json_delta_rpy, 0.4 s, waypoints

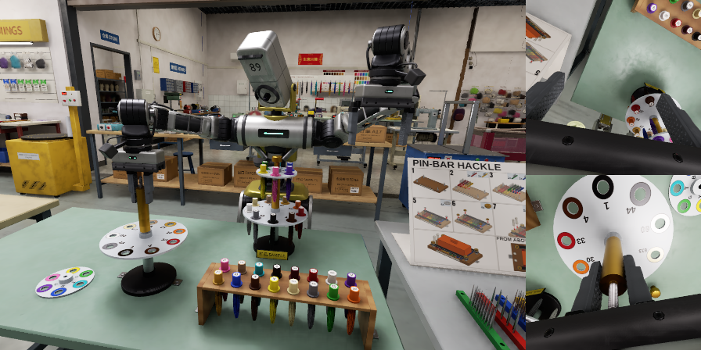R 567 -268 235, 1 0 -100, 6 -100 0, 25. L 490 290 395, 1 0 -100, 23 -97 0, 110. Base. Camera 1170 133 477, -95 -15 -26, -16 99 2

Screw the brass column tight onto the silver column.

{"right": {"position": {"x": 0.0, "y": 0.0, "z": -1.0}, "rotation": {"roll": 0.0, "pitch": 0.0, "yaw": -25.0}, "grip": 0.17}, "left": {"position": {"x": 0.1, "y": 0.0, "z": -0.1}}, "base": {"forward": -0.1, "left": 0.0, "turn_left": 0.0}}
